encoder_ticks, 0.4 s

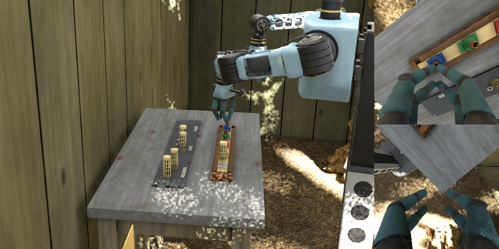R joints 92 98 -96 129 -93 87 -119, 339 -382 179, 0 0 -100, 86 -50 0, 34, tips 18 -25 131, 19 25 131, -19 25 131, -19 -26 131. L joints 73 -15 -94 59 -105 82 147, 416 -151 72, 0 -1 -100, 33 94 0, 0, tips 19 7 131, 19 -8 131, -19 -8 131, -19 6 132. Torso joints 790. Base. Camera -30 1675 734, 29 -89 -35, -95 -31 1
3099,3160,958,3513,993,3044,698,34,18,-25,131,19,25,131,-19,25,131,-19,-26,131,2876,1875,984,2724,854,2983,3716,0,19,7,131,19,-8,131,-19,-8,131,-19,6,132,790,0,0,2048

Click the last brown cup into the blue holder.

3099,3160,958,3513,993,3044,698,35,18,-25,131,19,25,131,-19,25,131,-19,-25,131,2873,1873,981,2721,853,2980,3715,0,19,2,130,19,-2,129,-19,-1,129,-19,-1,129,790,0,0,2048
